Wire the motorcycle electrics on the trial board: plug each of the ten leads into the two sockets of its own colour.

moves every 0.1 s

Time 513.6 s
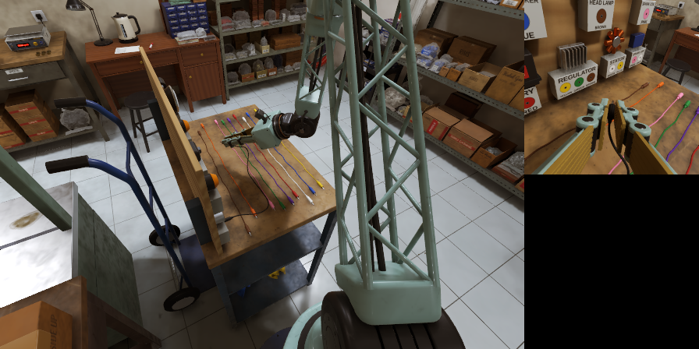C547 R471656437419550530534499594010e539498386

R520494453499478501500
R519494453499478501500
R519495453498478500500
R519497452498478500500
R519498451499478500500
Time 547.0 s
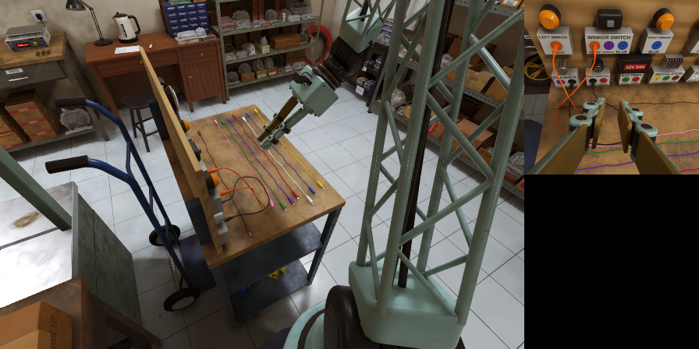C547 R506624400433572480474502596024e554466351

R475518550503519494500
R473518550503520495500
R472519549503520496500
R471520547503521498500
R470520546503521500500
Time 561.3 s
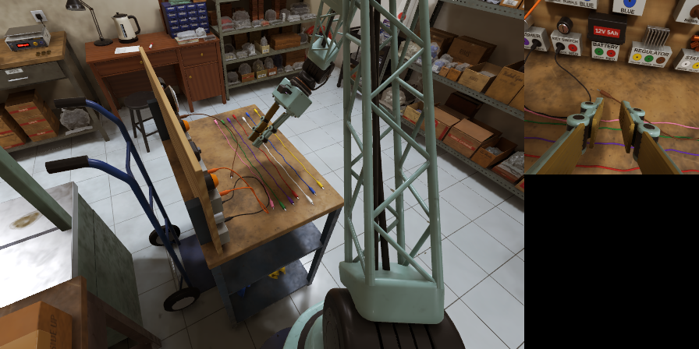C547 R498652434435569469456499590029e550501388

R499528481
R493519487
R492510492
hold
R499501499
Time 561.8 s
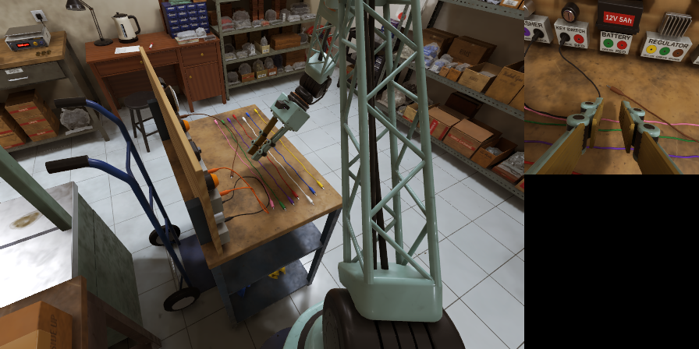C547 R497661428436570468455500589029e548503390

hold
hold
R496501500499495501495
R493502500499491502500
R490504501498487502500
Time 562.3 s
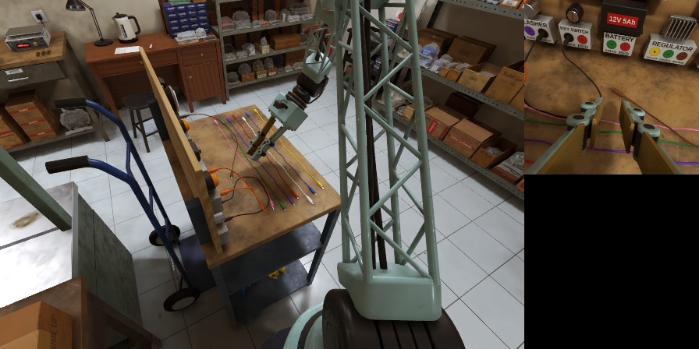C547 R495662428438570464449500586028e546506391

R490503500498485503500
R489504500497483504500
R489505500497483504500
R490505500497484503500
R489504500497484503500
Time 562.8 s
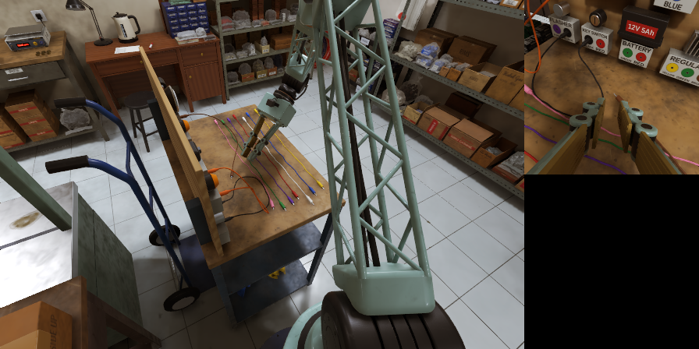C547 R490663428448565444427500568024e537518399

R490505500496484503500
R490505499496484503500
R490505499496484503500
R489505499496483502500
R489506499496483502500
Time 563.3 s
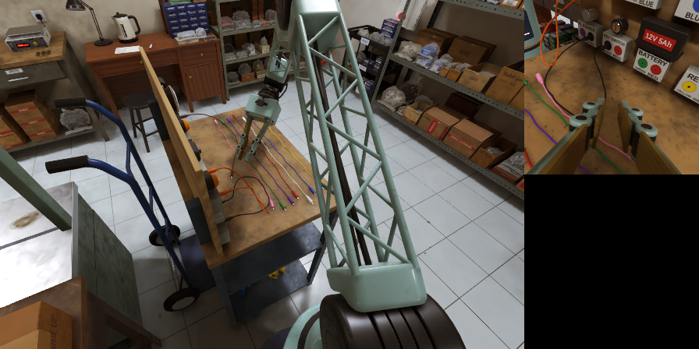C547 R485666428465559427410500544024e525533406

R489506498495484502500
R489506498495484502500
R488507498495484501500
R487507496496483501500
R487509495496484501500
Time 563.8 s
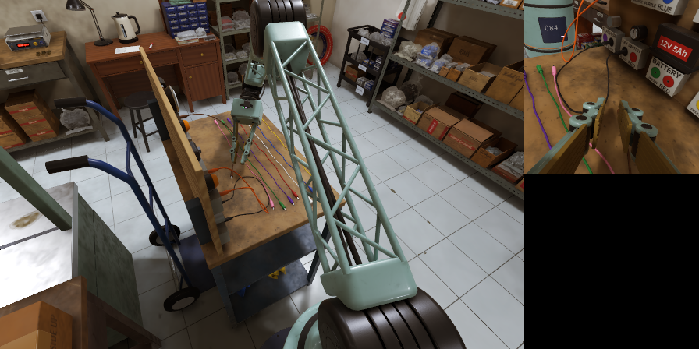C547 R479669427486552416401500516024e510548410

R484515493497490500500
R483521491498496500500
R487520491499499500500
R493515494
R498508498
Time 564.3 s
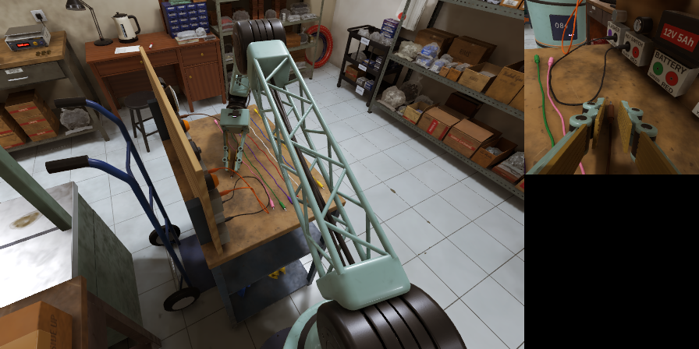C547 R472677423495550413400501506024e501558410

hold
hold
R500502500501500500477
hold
hold
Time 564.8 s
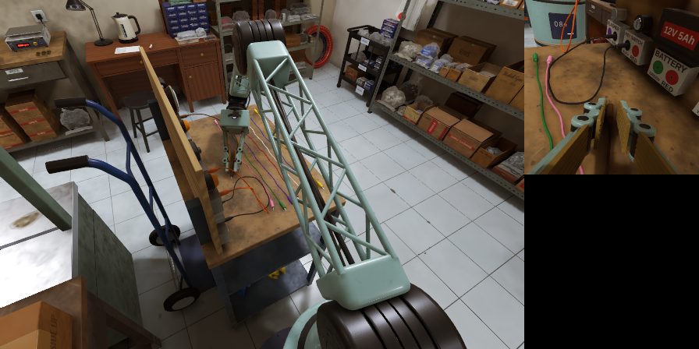C547 R472678423495550413400500506014e501558410

hold
R501501500
hold
hold
hold
R508491504500501500500
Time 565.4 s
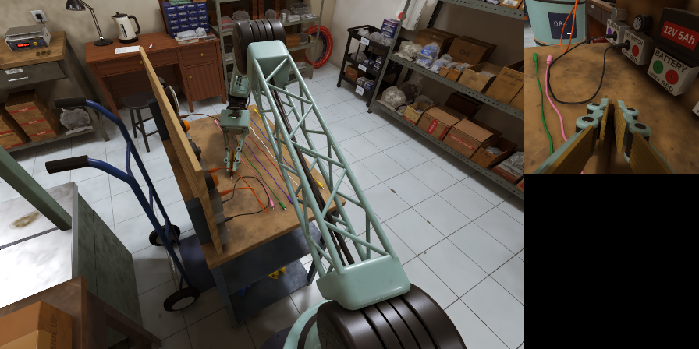C547 R472678423495550413400500506011e501558410

R516481508500503500500
R529472514500508500500
R538472518500513500500
R546476522500517500500
R547480523499518501500
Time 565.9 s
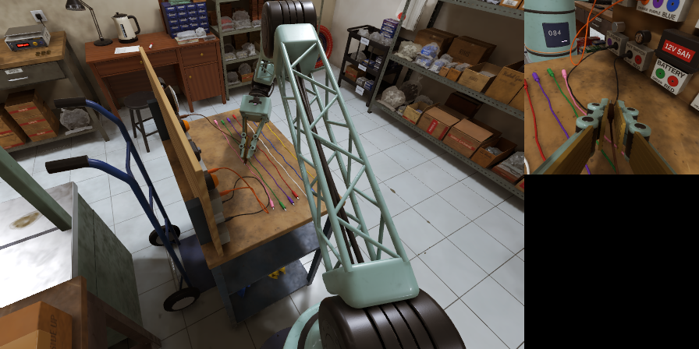C547 R490665432478551417403500526011e519548411

R547484524499519501500
R544487526499519500500
R531487531500519500500
R514486535500519500500
R492485534500519500500
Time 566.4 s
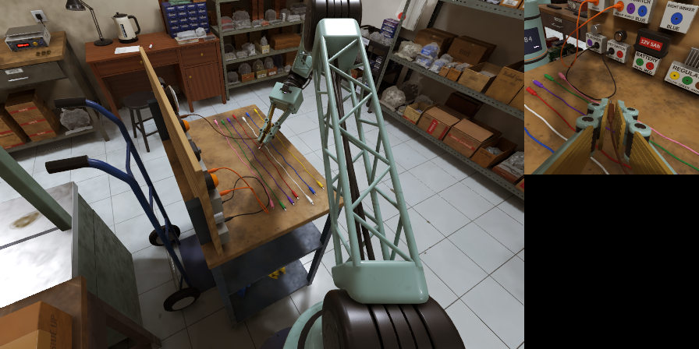C547 R506658445454550427416500554011e544546413

R475485531500520500500
R464485528501521500500
R460485526501521500500
R455485523501522501500
R450486519501521501500
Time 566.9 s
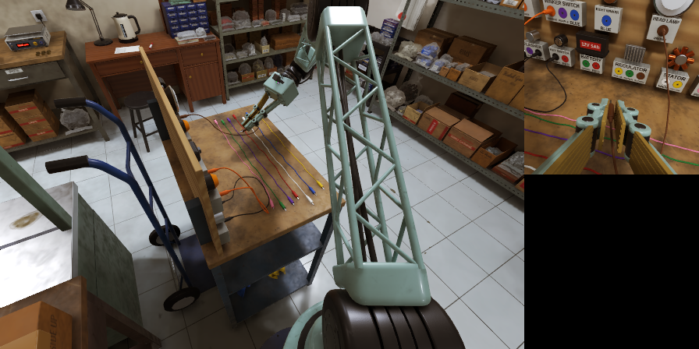C547 R486650461430549449441501581011e545539410

R446493508501517500500
R444501497502513500500
R446512487501508500500
R450519481
R452526478
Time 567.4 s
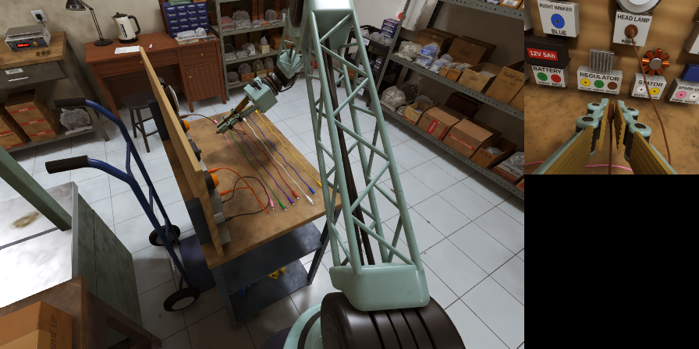C547 R460654457423550461455501589011e534530405

R454527477
R461525479
R468520483
R476515487
R483510491
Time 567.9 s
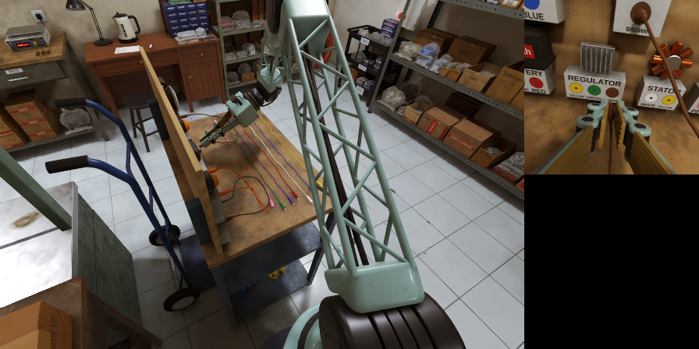C547 R443664449423550461455500589011e521533406

R492506495
hold
R500500500
hold
hold
R497499498500503500500
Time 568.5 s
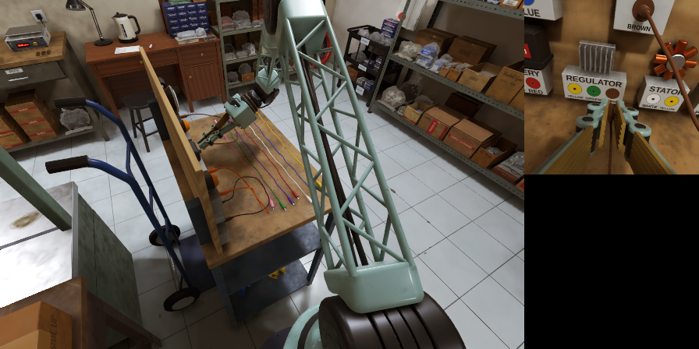C547 R442665448423550461455500589011e520533405

R493499496500506500500
R492499495501506500500
R492500495
R493500496
R494500497
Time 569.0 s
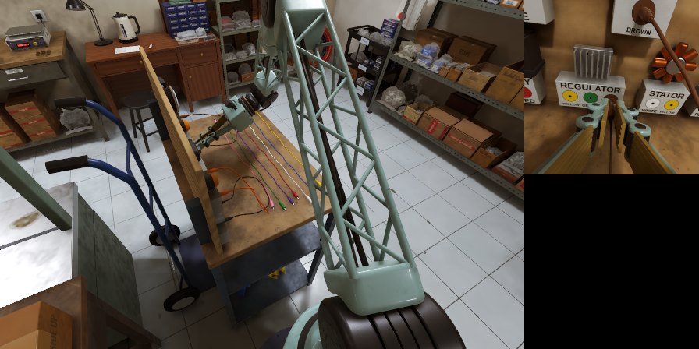C547 R438665445420550466461500592011e518529403

R495500498
R496500498
R495501498
R496500498
hold
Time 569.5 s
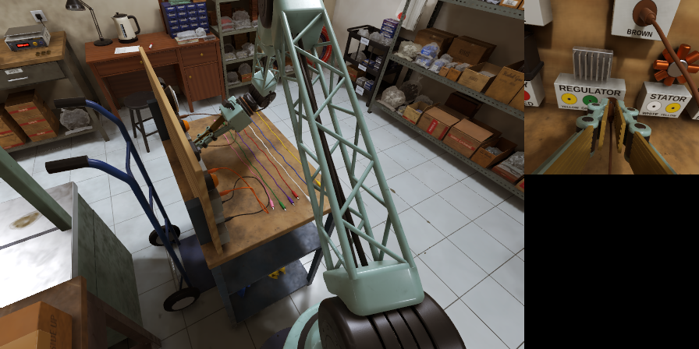C547 R436665445421550466460500592010e517529403

hold
R498501499
hold
hold
R496501498
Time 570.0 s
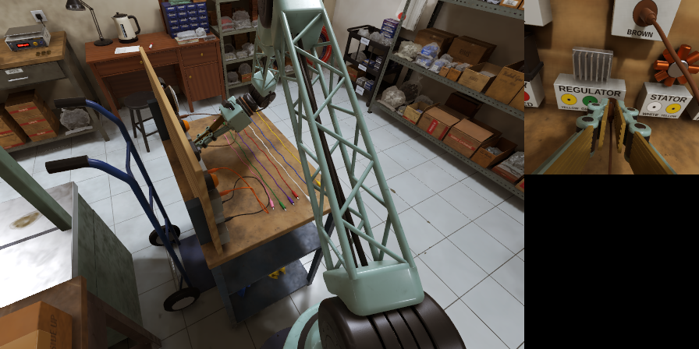C547 R436665444420550466461500592010e516529403

R493501496499500501500
R489501495
R488501494
R489501494
hold
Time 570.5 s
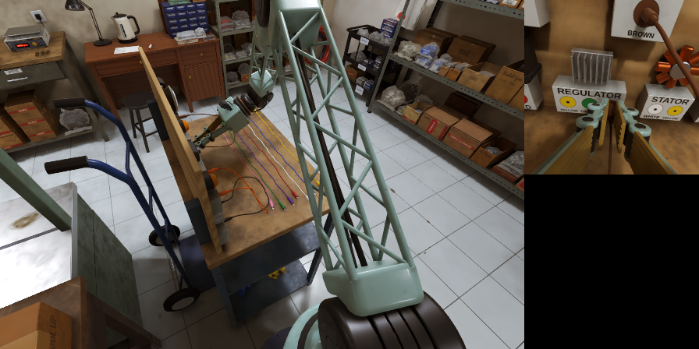C547 R434665443421551466460500592010e515529402

hold
R496500498
R499500500500500501500
R500499500
R500499500
R500499500
hold
